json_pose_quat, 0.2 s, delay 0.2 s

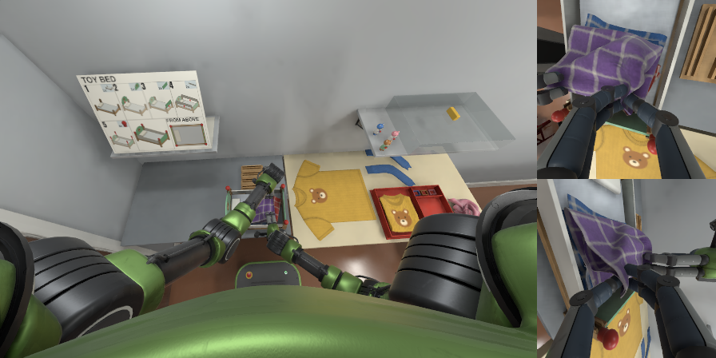R 384 -24 139, 86 11 -49, 49 -2 87, 0, tips 0 -8 146, 12 5 147, -12 6 148. L 500 -27 137, -25 8 -96, 97 2 -25, 0, tips 0 4 147, 12 -7 148, -12 -8 147. Base. Camera 97 -5 1063, 47 -3 -88, -6 -100 0
{"right": {"position": [0.384, -0.024, 0.139], "rotation": [0.316, 0.597, 0.623, 0.395], "gripper": 0.000, "thumb": [0.000, -0.008, 0.146], "index": [0.012, 0.005, 0.147], "middle": [-0.012, 0.006, 0.148]}, "left": {"position": [0.500, -0.027, 0.137], "rotation": [0.119, -0.698, -0.704, 0.061], "gripper": 0.000, "thumb": [0.000, 0.004, 0.147], "index": [0.012, -0.007, 0.148], "middle": [-0.012, -0.008, 0.147]}, "base": [0.000, 0.000, 0.000]}

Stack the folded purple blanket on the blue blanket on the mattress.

{"right": {"position": [0.383, -0.032, 0.137], "thumb": [0.000, 0.010, 0.137], "index": [0.012, -0.008, 0.141], "middle": [-0.012, -0.009, 0.140]}, "left": {"position": [0.499, -0.035, 0.131], "thumb": [0.000, -0.015, 0.136], "index": [0.012, 0.009, 0.140], "middle": [-0.012, 0.007, 0.140]}}
